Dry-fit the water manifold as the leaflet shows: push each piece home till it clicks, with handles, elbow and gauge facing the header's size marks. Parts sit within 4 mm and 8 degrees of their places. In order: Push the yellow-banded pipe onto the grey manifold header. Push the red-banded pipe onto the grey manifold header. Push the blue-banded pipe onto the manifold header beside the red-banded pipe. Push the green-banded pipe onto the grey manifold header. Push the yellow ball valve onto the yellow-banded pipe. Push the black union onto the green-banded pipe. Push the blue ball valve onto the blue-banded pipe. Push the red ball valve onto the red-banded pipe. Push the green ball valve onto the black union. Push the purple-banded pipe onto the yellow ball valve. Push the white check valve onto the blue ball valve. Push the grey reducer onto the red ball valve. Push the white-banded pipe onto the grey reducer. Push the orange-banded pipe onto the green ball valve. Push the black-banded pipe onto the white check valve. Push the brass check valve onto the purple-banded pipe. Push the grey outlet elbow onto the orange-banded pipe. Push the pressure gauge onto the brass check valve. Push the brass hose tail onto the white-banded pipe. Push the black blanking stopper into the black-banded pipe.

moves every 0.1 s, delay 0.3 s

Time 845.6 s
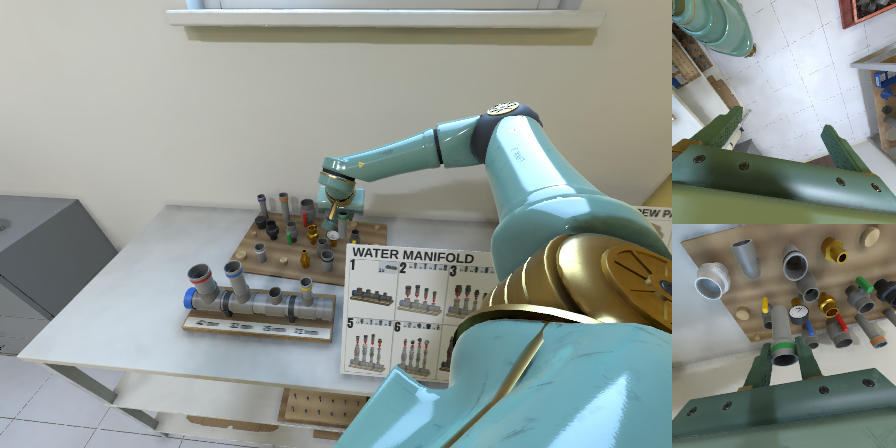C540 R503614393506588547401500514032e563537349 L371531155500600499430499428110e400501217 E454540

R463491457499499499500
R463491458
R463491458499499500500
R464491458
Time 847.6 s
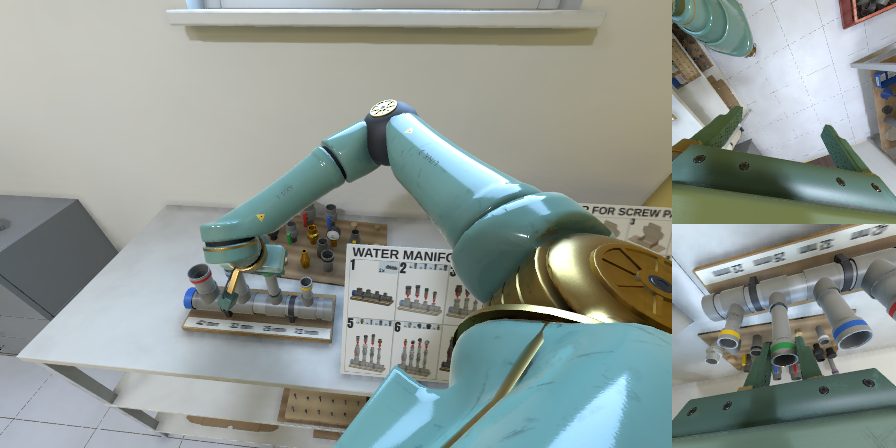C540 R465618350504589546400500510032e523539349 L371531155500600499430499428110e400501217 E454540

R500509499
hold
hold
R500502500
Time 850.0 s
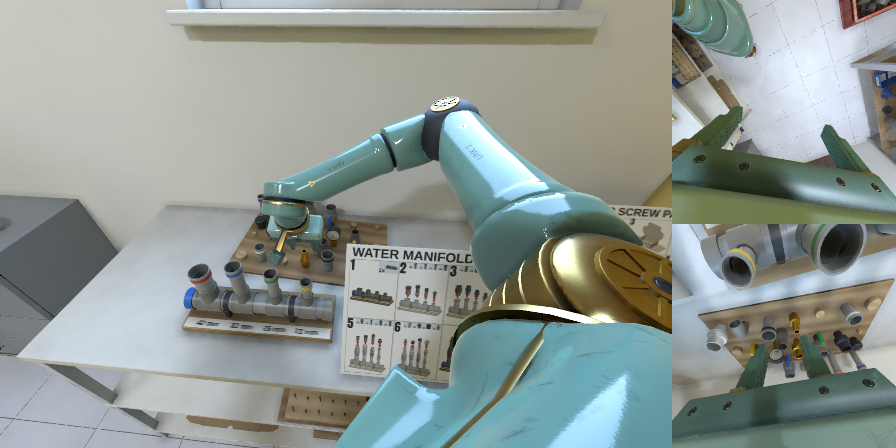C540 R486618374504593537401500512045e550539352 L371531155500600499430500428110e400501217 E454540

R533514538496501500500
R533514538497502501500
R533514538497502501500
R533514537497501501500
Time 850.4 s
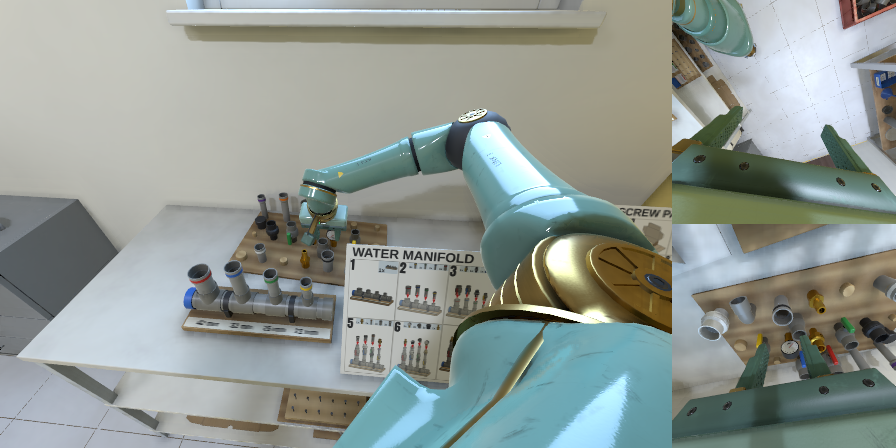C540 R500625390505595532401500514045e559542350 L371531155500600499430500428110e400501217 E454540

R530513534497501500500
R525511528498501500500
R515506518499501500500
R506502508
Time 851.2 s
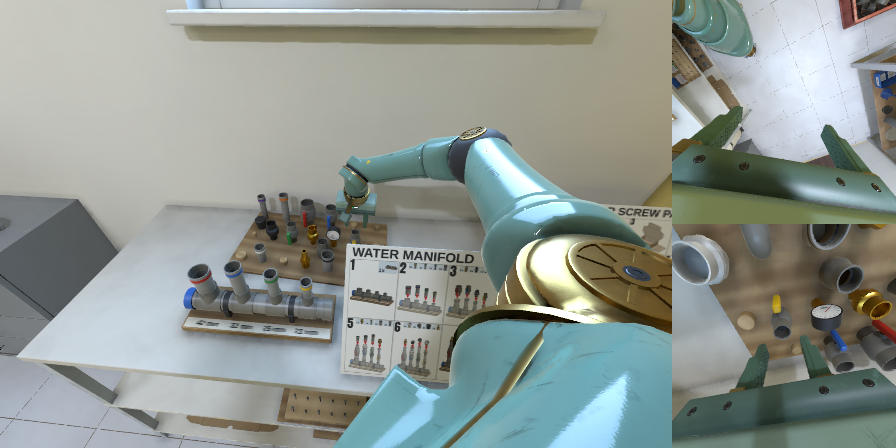C540 R518633411504597525402500517045e560548350 L371531155500600499430499428110e400501217 E454540

R501525499
R501527499
R500520499
R500510499
R500503499
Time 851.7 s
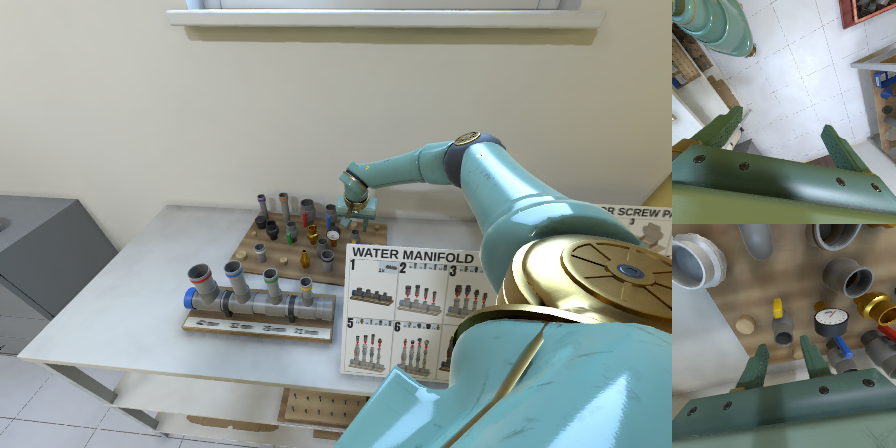C540 R518640410505597525402500517045e558552350 L371531155500600499430499428110e400501217 E454540

hold
R500500500500500500460
R500499500500500500460
R500499500500500500460
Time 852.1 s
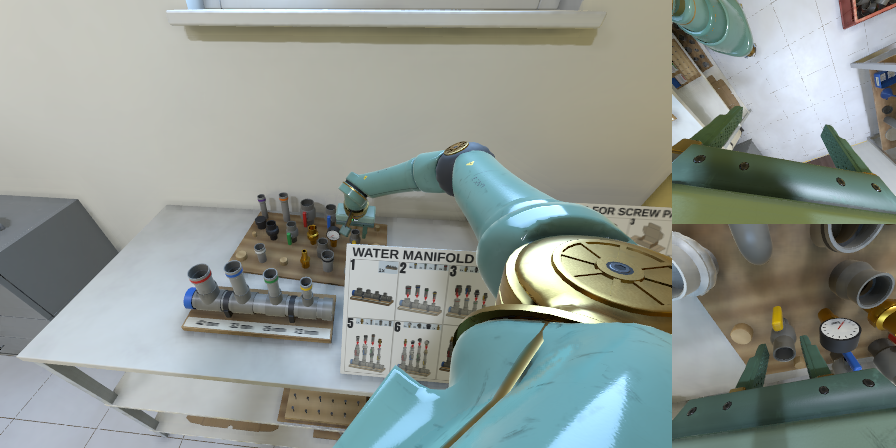C540 R518644410504597526402500517045e557554350 L371531155500600499430499428110e400501217 E454540

R501499500500500500490
R500497499500500500490
R500487499500500500490
R500474499
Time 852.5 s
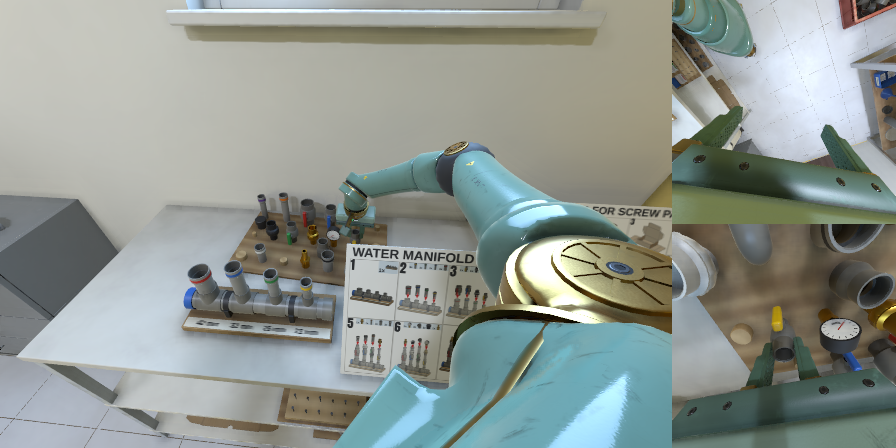C540 R518644411505597526402500517027e556554350 L371531155500600499430499428110e400501217 E454540

R496463493
R492458484500499500500
R487459474
R483463467499499500500
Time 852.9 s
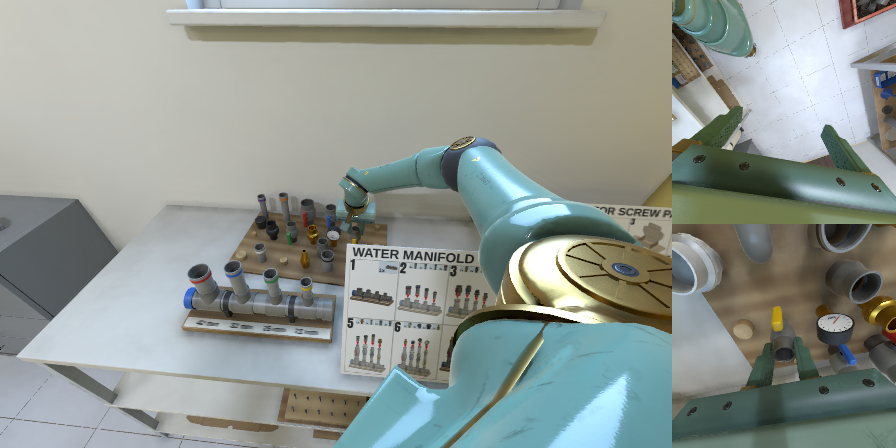C540 R518636410504597526402500517027e561548349 L371531155500600499430499428110e400501217 E454540

R481466465499499500500
R481466464
R481468463499499500500
R480471461499498500500
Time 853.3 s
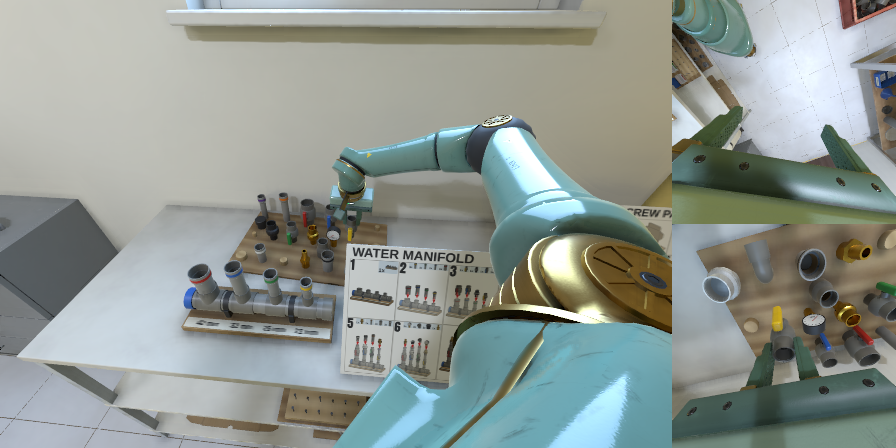C540 R512620398504596526401500516027e568541348 L371531155500600499430499428110e400501217 E454540

R478477458e494487502
R477481455500499499500
R477483455500498499500
R476484455499498500500
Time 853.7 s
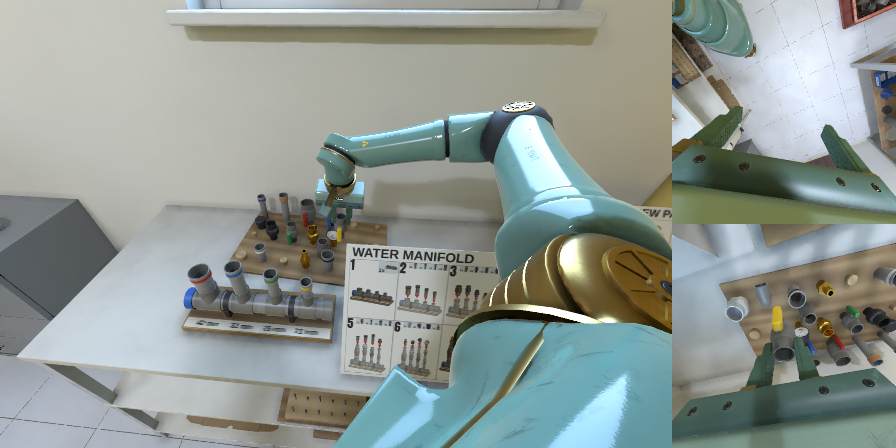C540 R503607383503597526401499514027e568536348 L371531155500600499430499428110e400501217 E454540

R476485454499498500500
R477486455
R478489458499499500500
R481495463499498500500
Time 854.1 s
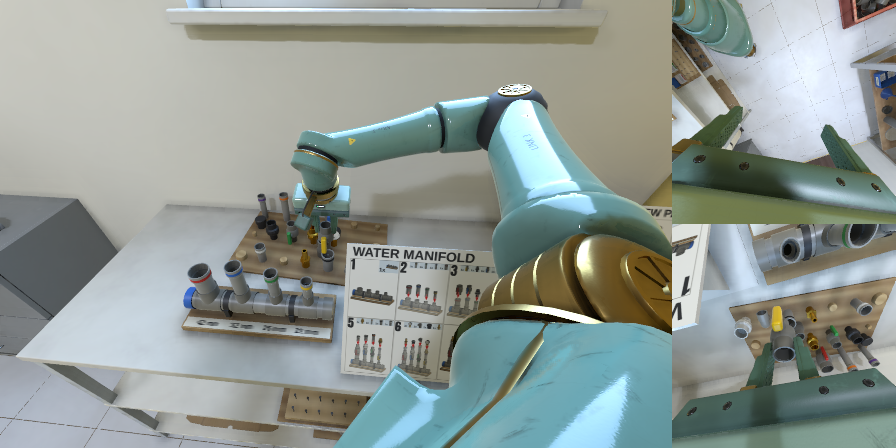C540 R494600364503596526401500511027e562531349 L371531155500600499430499428110e400500217 E454540

R489503477
R496508492
R500507499
hold
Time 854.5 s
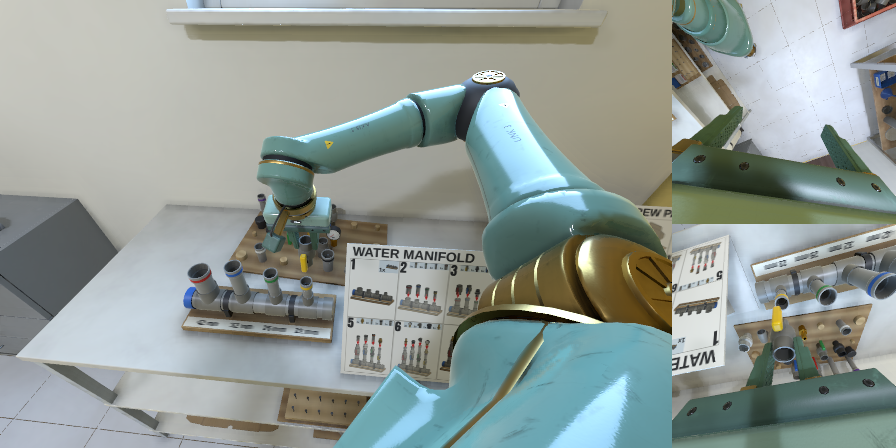C540 R485596347502597526400500509027e552529350 L371531155500600499430499428110e400500217 E454540

hold
hold
R500510499
R501520498500501500500
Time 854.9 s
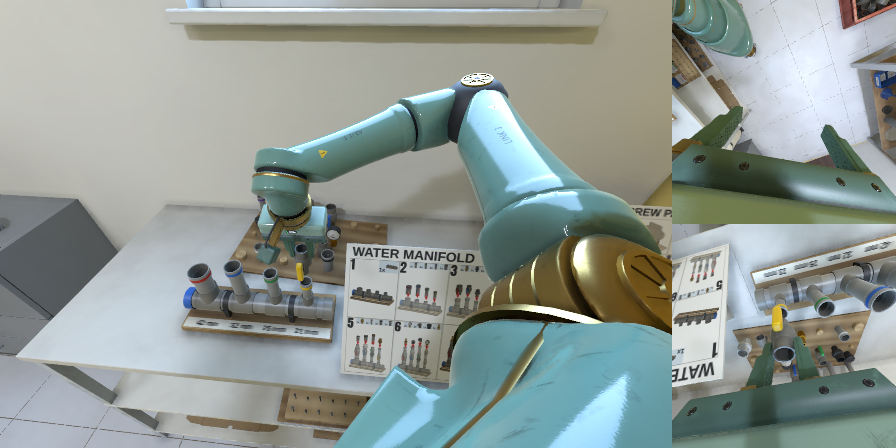C540 R485599347502597525400500509027e552530350 L371531155500600499430499428110e400500217 E454540

R501521498
R500516499
R500514500
R501514500
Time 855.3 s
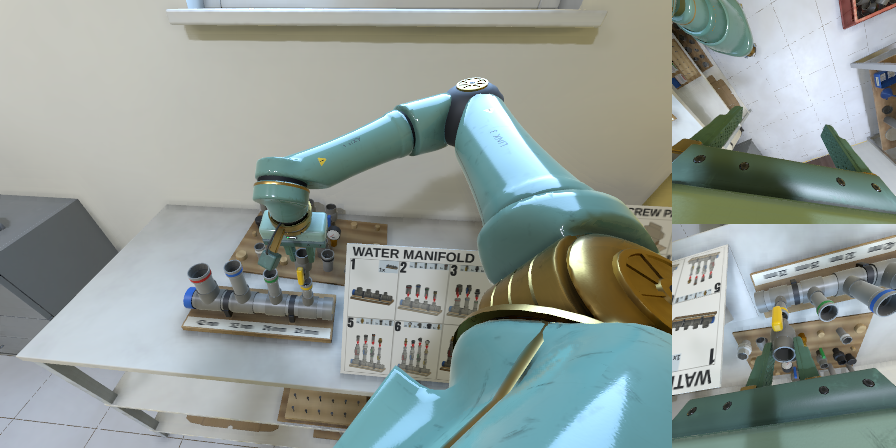C540 R485604346503597526400500510027e550533351 L371531155500600499430499428110e400500217 E454540

R500515498
R500514498
R500509498
hold
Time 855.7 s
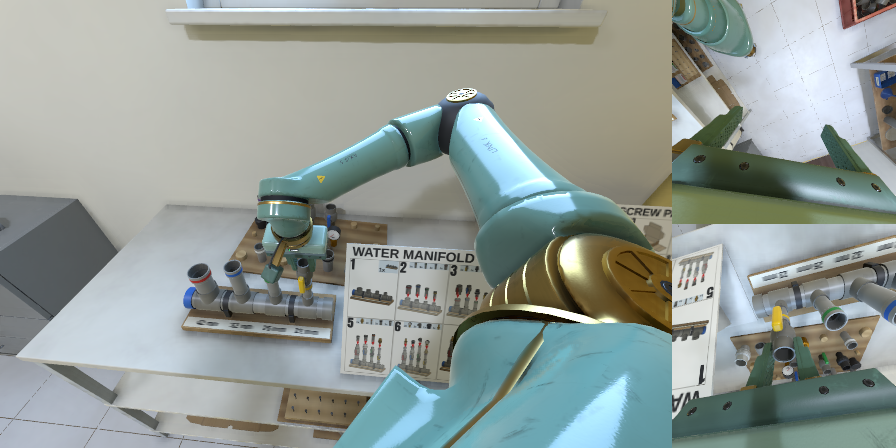C540 R485611346503596526401500510027e549536351 L371531155500600499430499428110e400500217 E454540

hold
hold
R500502499
R500499499
R500498499
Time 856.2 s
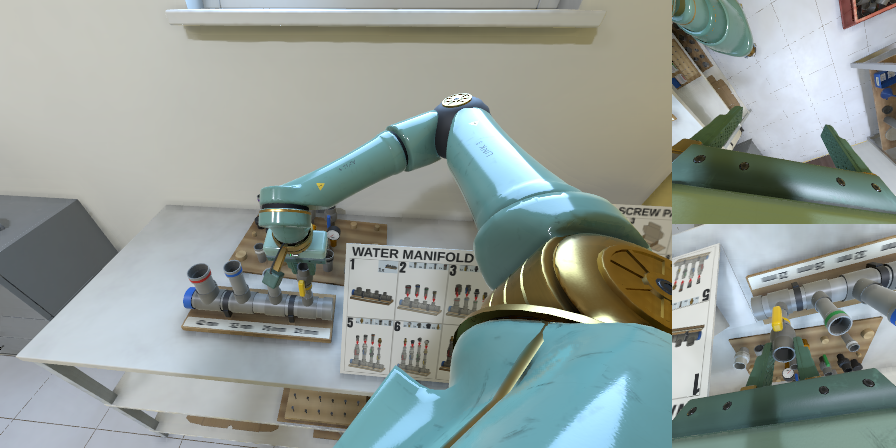C540 R485612347503596526401500510027e549537352 L371531155500600499430499428110e400500217 E454540

hold
hold
R500498499500500500517
hold
hold
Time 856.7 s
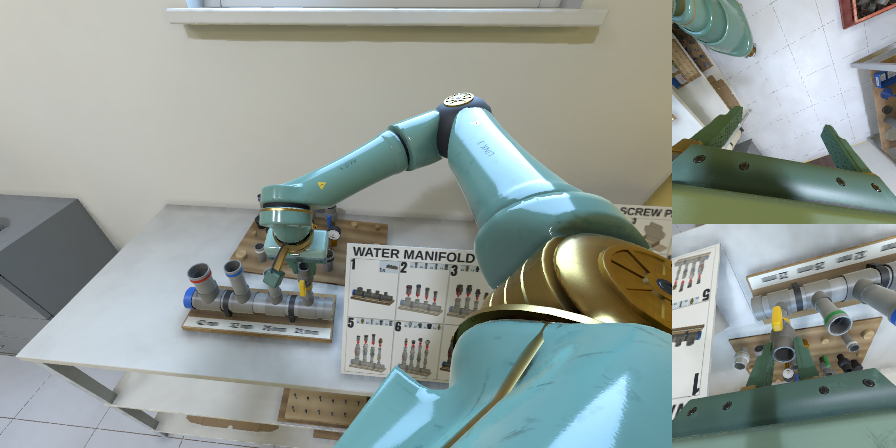C540 R485612346503597526401500510027e549536351 L371531155500600499430499428110e400500216 E454540

hold
R500494500
R500485500
R500478500
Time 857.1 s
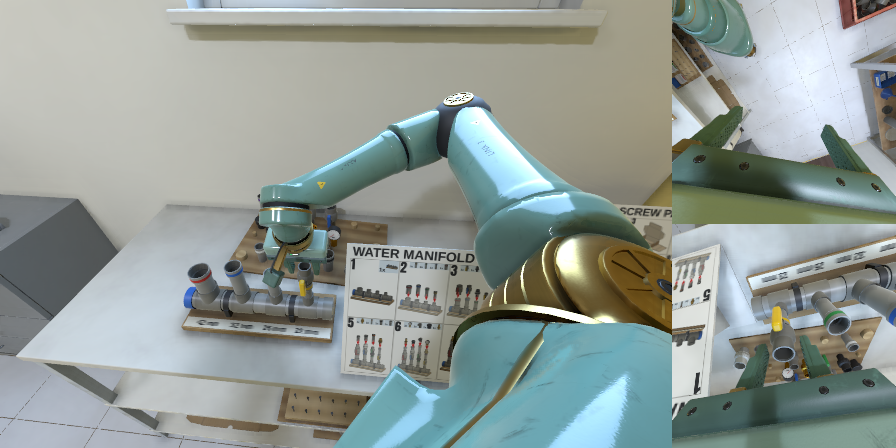C540 R485611346503596526401500510044e549536351 L371531155500600499430499428110e400500217 E454540

R500476500
R500482500
R501491500
hold
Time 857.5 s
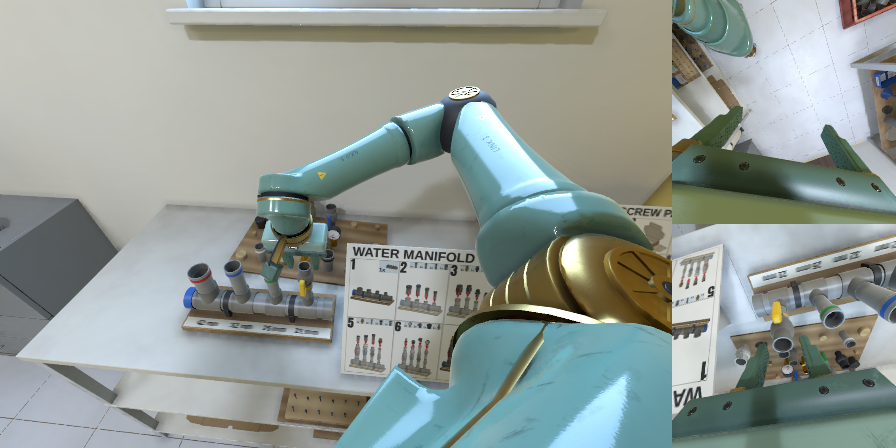C540 R485605346502597526401500510044e551532351 L371531155500600499430499428110e400500217 E454540

hold
hold
B501500501
B505502505
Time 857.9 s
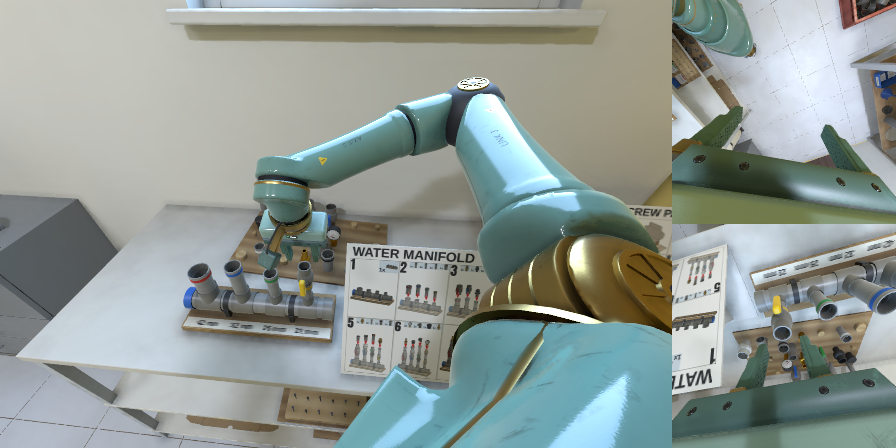C540 R485601346503597526401500510044e551531351 L371531155500600499430499428110e400500217 E454540

B511506511
B517509517
B521510521
B524512524
B525513526
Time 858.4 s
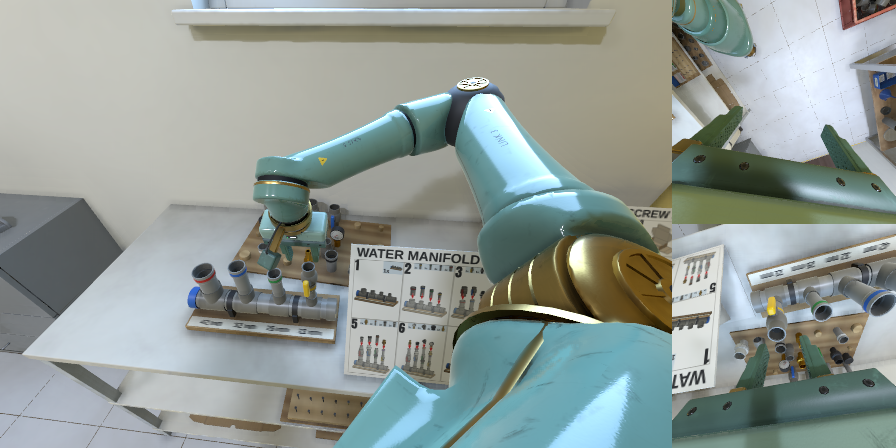C540 R485601346502597526401500510044e548531351 L371531155500600499430499428110e398500216 E454540

B525512526
B523511524
B521511521
B517509517
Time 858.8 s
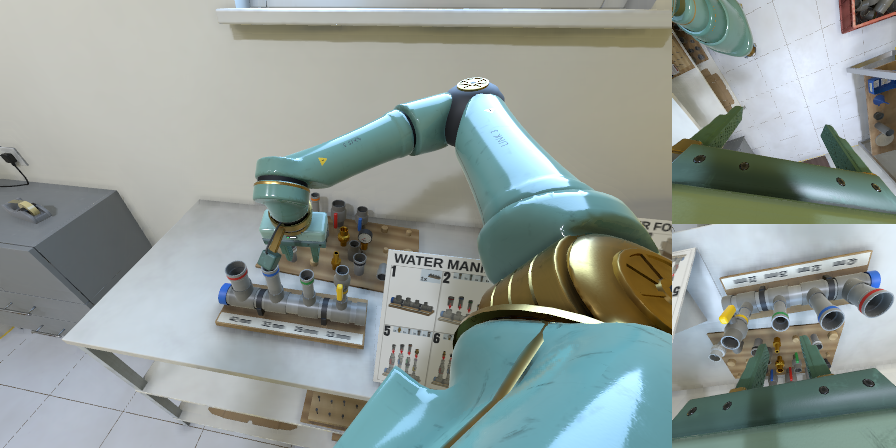C540 R485601346503597526401500510044e549531352 L371531155500600499430499428110e399500216 E454540

B512506512
hold
hold
hold
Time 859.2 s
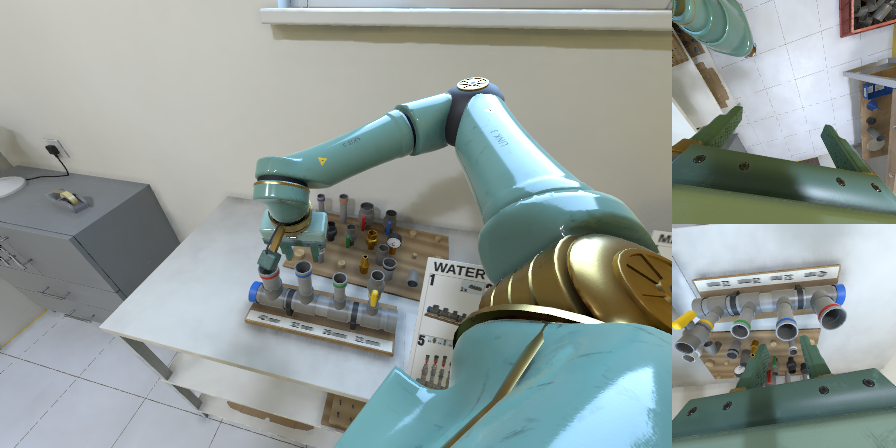C540 R485601346503597526401500510044e551531351 L371531155500600499430500428110e400500216 E454540

hold
hold
hold
hold
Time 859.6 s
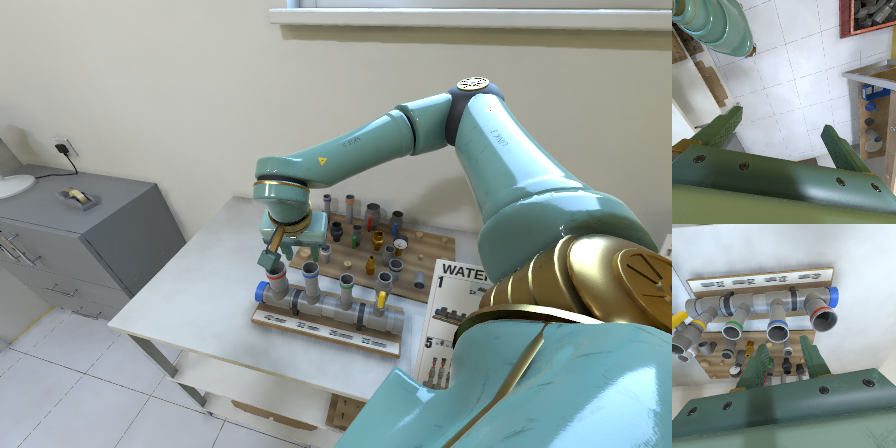C540 R485601346503597526401500510044e551531351 L371531155500600499430499428110e400500217 E454540

hold
hold
hold
R503505511500500500504
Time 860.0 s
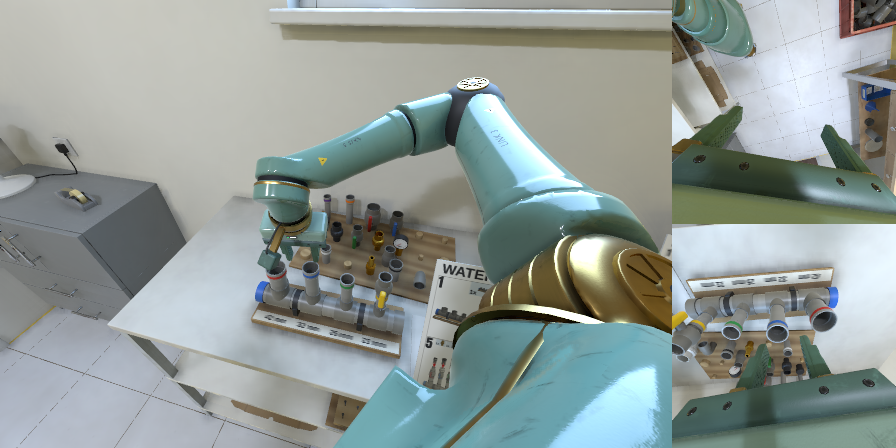C540 R485601346503597526401500510044e551531351 L371531155500600499430499428110e400500217 E454540

R507510524
R510515536
R511519544
R512521548
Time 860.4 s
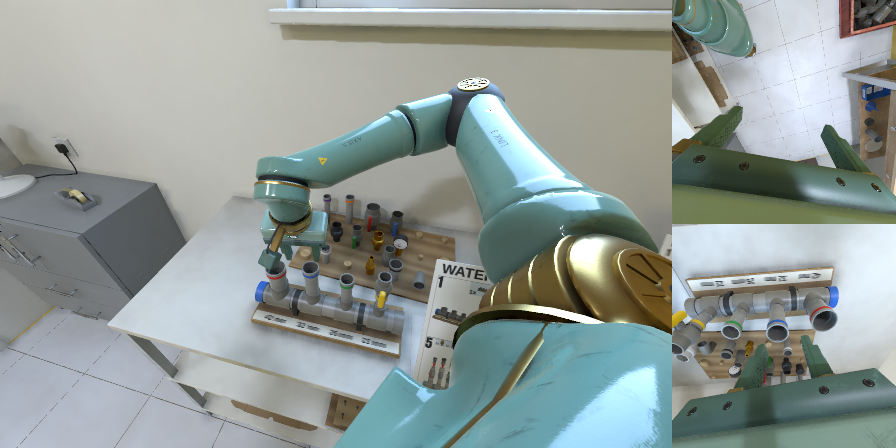C540 R486603350503597526401500510048e553533351 L371531155500600499430500428110e400500217 E454540

R512521547500499500500
R512521548
R512521548
R512520548
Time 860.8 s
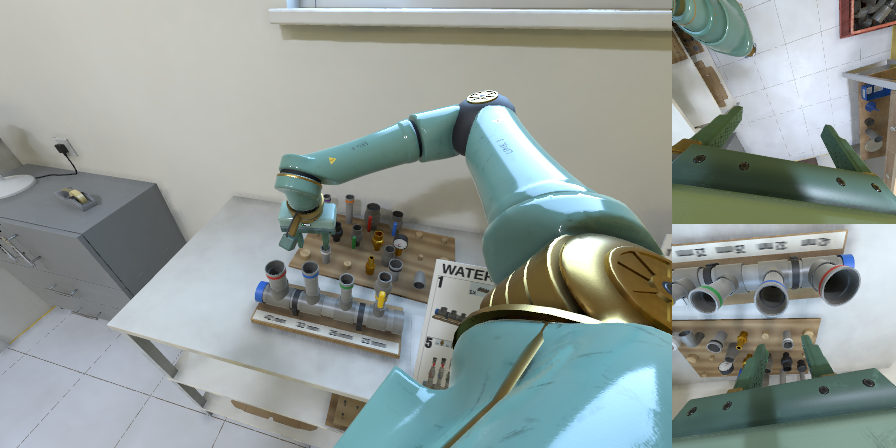C540 R490611368503597525401500510048e558537350 L371531155500600499430499428110e400500217 E454540

R512520548
R511520547
R511520547
R511520548501499501500
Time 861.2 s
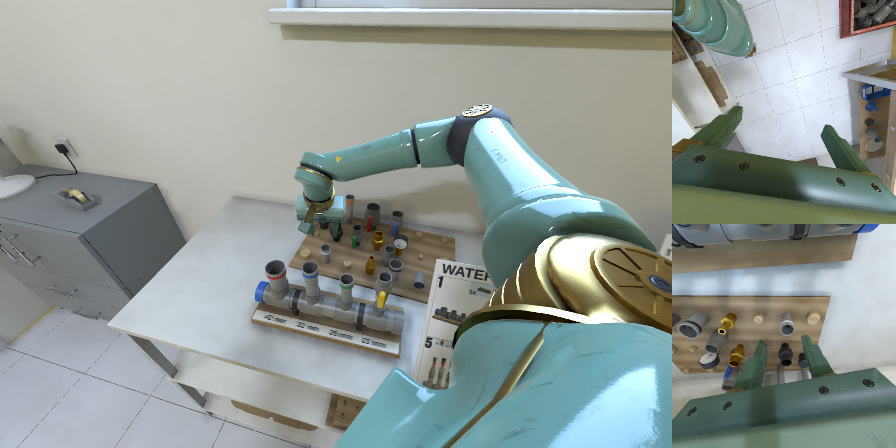C540 R495620389503597525400501509048e556542351 L371531155500600499430499428110e400500217 E454540

R511520547
R509517540
R507513530
R503507517
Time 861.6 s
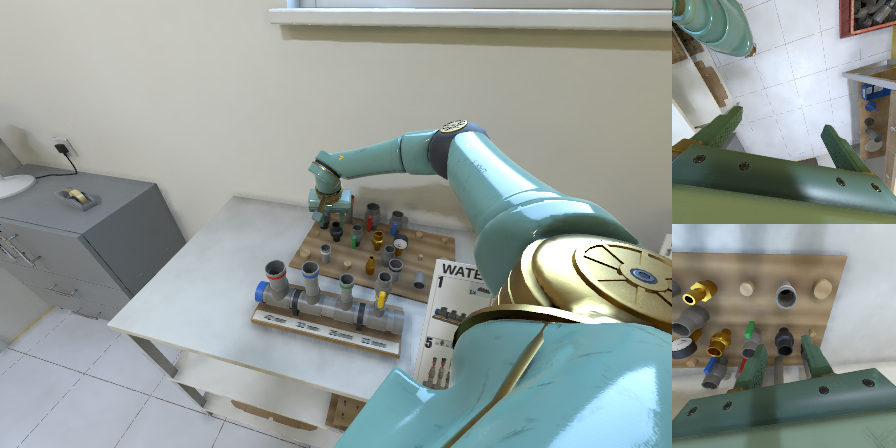C540 R501629409502597525400500509048e548549351 L371531155500600499430499428110e400500217 E454540

hold
hold
R500499500501500500500
hold
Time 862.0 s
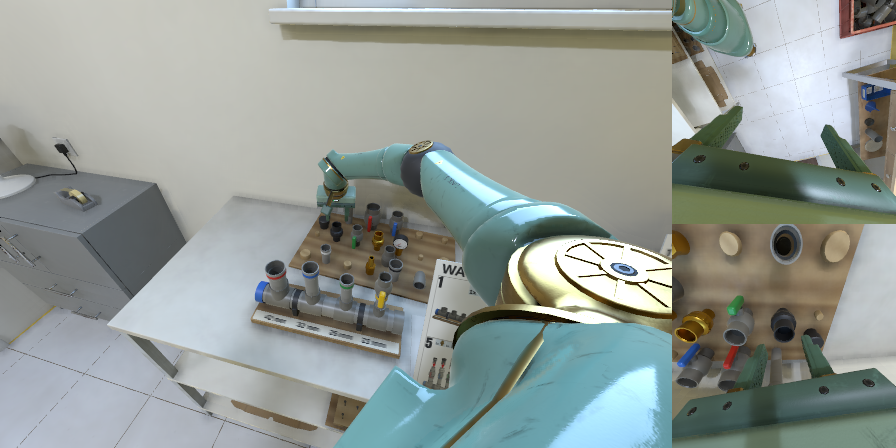C540 R503634420502597525400500509048e541554350 L371531155500600499430499428110e400500216 E454540

R500501500
R500511500
R500522500501499500500
R500524500
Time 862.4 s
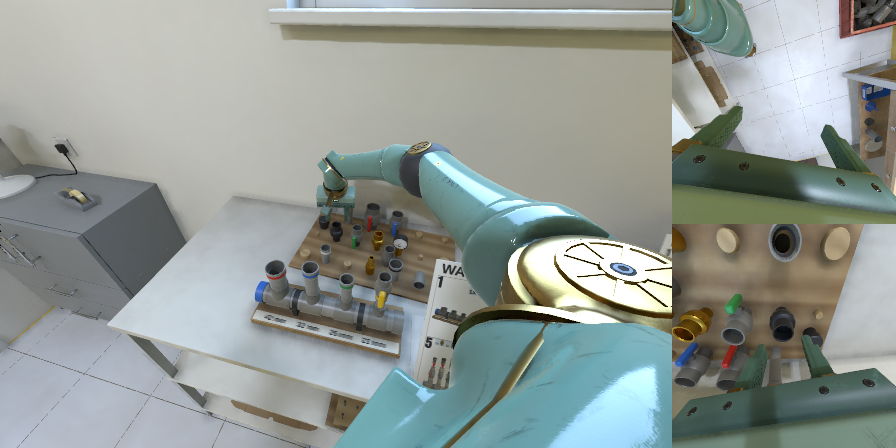C540 R503634420502597526400500509048e541554351 L371531155500600499430499428110e400500217 E454540

R500520500
R500510499
R500503499
hold
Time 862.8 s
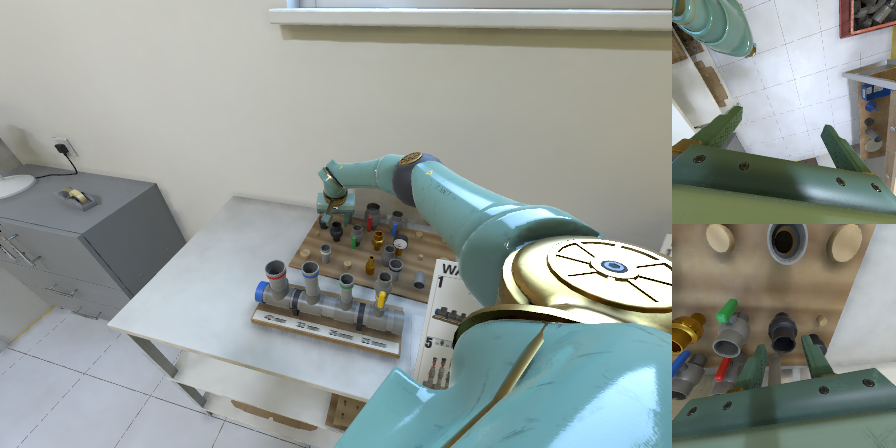C540 R503642420502596526400500508048e536561349 L371531155500600499430499428110e400500216 E454540

R500500500500500500460
R500500500500500500460
R500499500500500500460
R501500499500500499490
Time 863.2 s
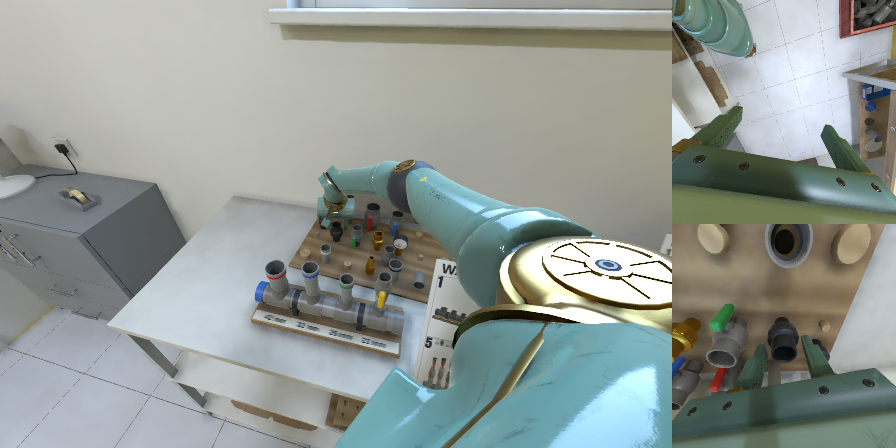C540 R503644420502596527400500508048e536561349 L371531155500600499430499428110e400500217 E454540

R501498500500500499490
R500487500500500500490
R500473498
R501463488500503500500
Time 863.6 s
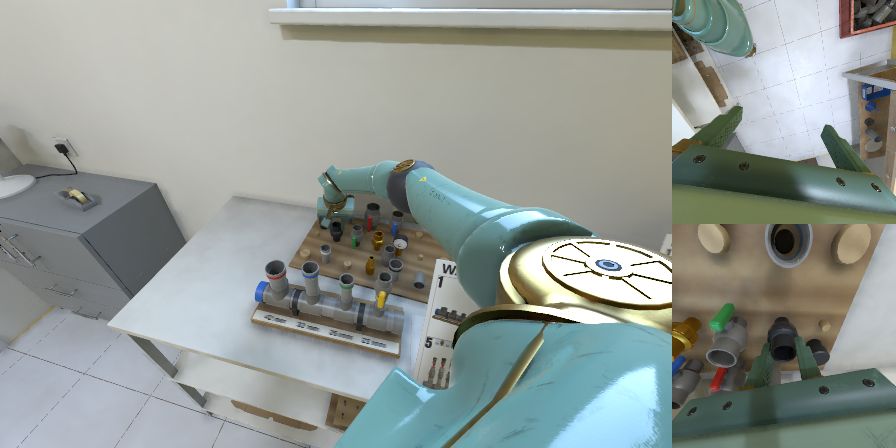C540 R503644420503596526400501508030e536561349 L371531155500600499430499428110e400500217 E454540

R503460476500507500500
R504464464499509500500
R504469455499511500500
R504472451499513500500
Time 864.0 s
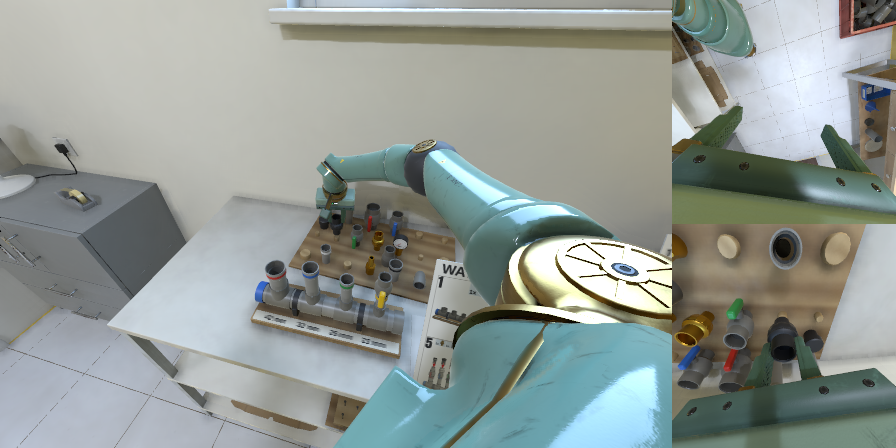C540 R503630415504596527401500512030e547550351 L371531155500600499430499428110e400500217 E454540

R504474451499513500500
R504474452499513499500
R504474452499512499500
R504473452499512500500
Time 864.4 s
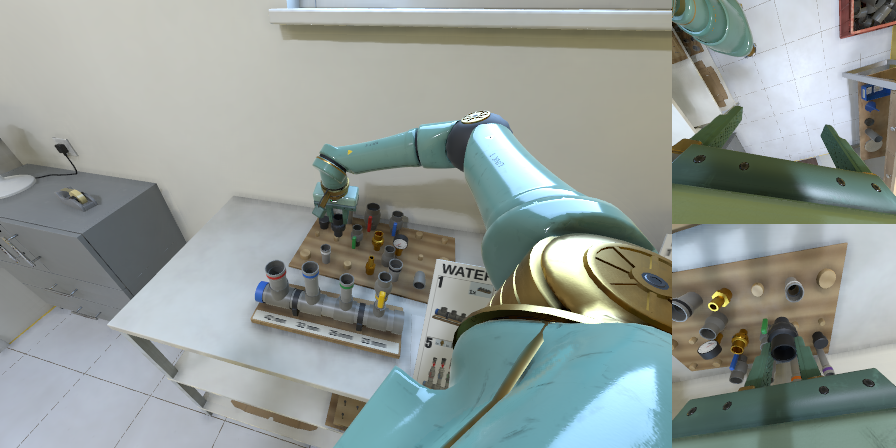C540 R505618396507596526404499529030e561541350 L371531155500600499430499428110e400500217 E454540

R504473452499513500500
R504473451499513499500
R503473451499513499500
R503473452499512499500
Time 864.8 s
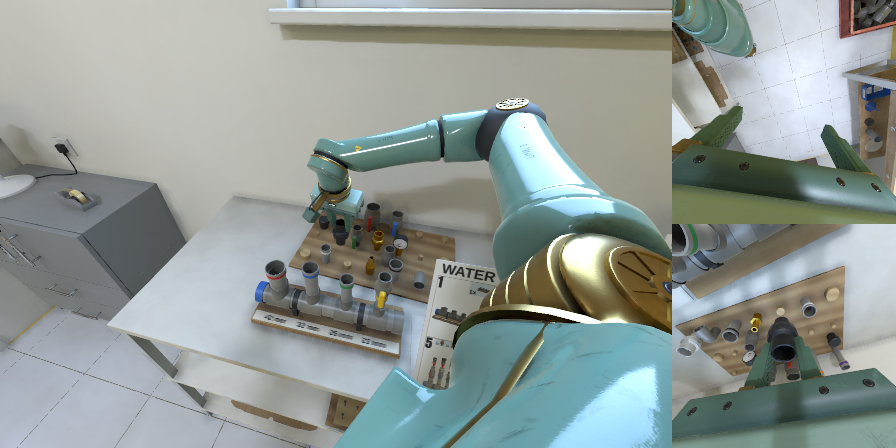C540 R506607376511596524411499546030e568536348 L371531155500600499430499428110e400500217 E454540

R504473452499512499500
R504478455499512499500e498489500
R503484460500511500500e494489500
R502496475500507500500e495496501
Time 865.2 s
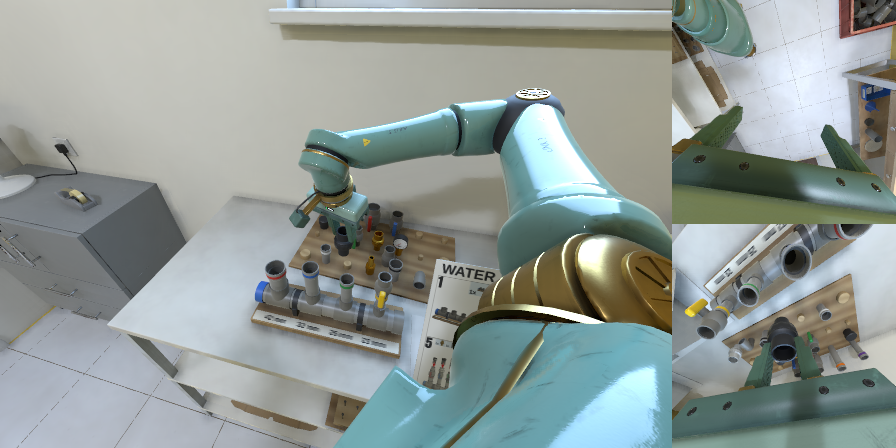C540 R508595355516596521420500561030e570533347 L371531155500600499430499428110e400500217 E454540

R501507490
R500507498
R501503500499500500500
hold
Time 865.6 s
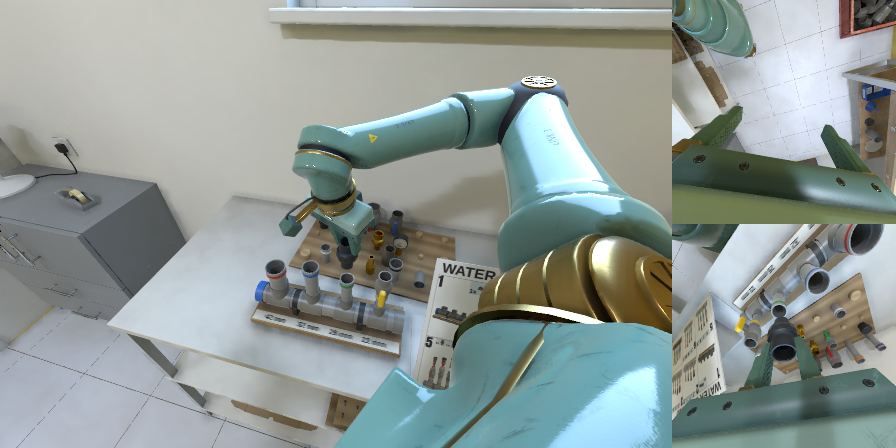C540 R508593344518596520427500569030e569531347 L371531155500600499430499428110e400500217 E454540

R500499499
hold
hold
R501510500
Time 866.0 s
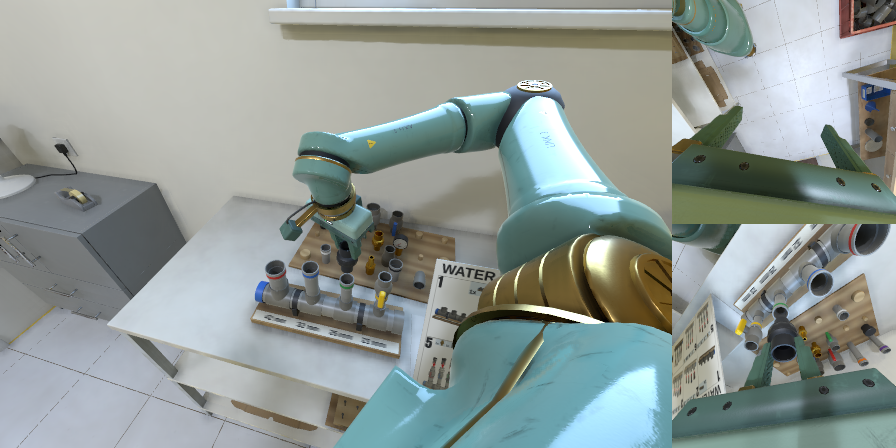C540 R508594344518596519427500569030e569531347 L371531155500600499430499428110e400500217 E454540

R501521499500500501500
R501522499
R500517500
R500514500
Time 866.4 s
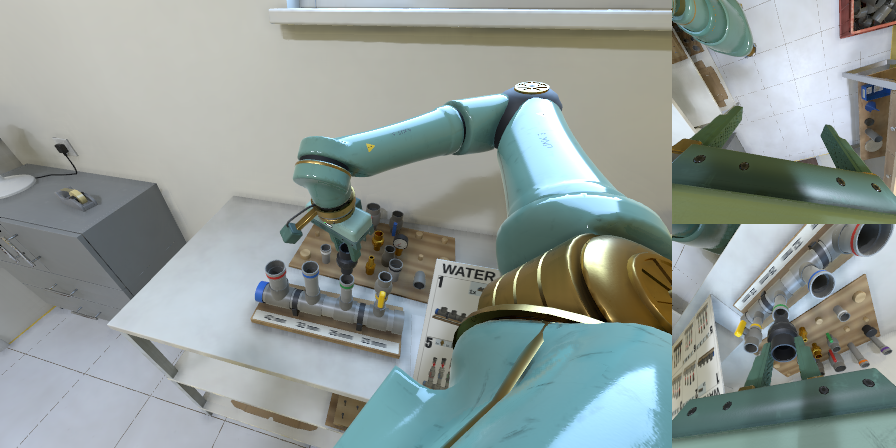C540 R508598344518597519427500569030e568533348 L371531155500600499430499428110e400500217 E454540

R500514499
R500515499
R500514500
R500509500
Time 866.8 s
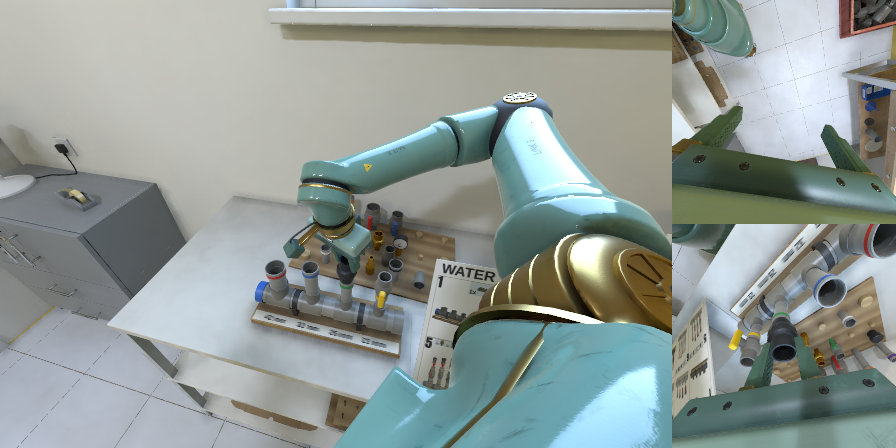C540 R508605344518597519427500569030e567536348 L371531155500600499430499428110e400500217 E454540

hold
hold
R500503500
R500499500
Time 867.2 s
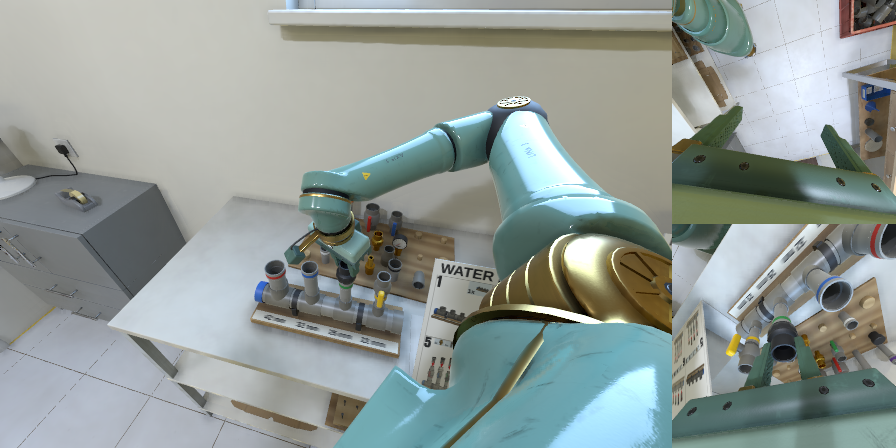C540 R508607345518596520427499569030e567537349 L371531155500600499430499428110e400500217 E454540

R500498499
R500498499
hold
hold
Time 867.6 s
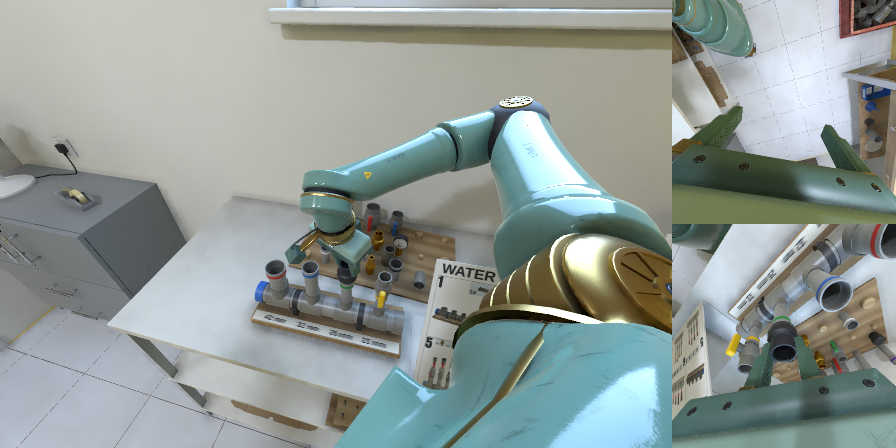C540 R509607344517597519427499569030e568537348 L371531155500600499430499428110e400500216 E454540

R500498499499500500518
hold
hold
hold
R501493501
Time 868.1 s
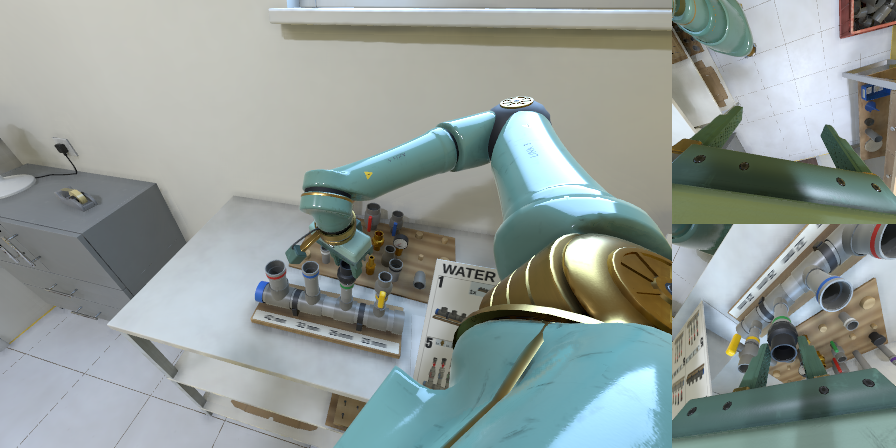C540 R509607344517597519427500569048e568537348 L371531155500600499430499428110e400500217 E454540

R501480503
R508478514501498499506
R517488531503495498500
R524502544503494498500
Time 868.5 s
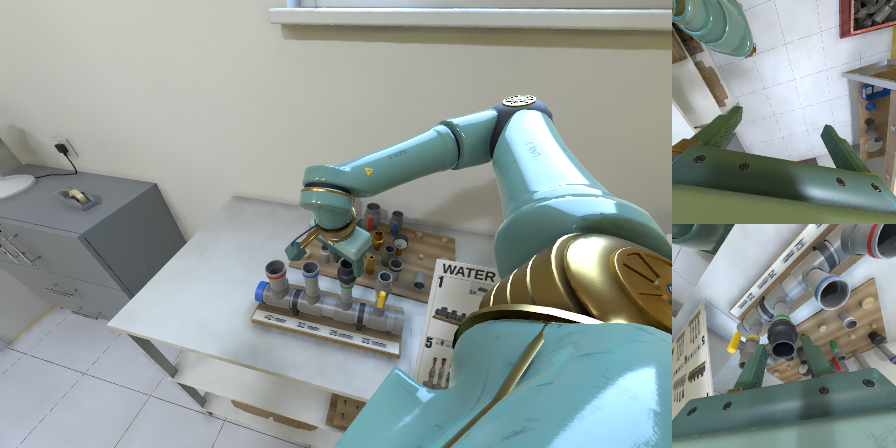C540 R509603344517597519427500569048e569535347 L371531155500600499430499428110e400500216 E454540

R526511547503494498500
R527516547503493498500
R526517546504493498500
R526518546504493498500
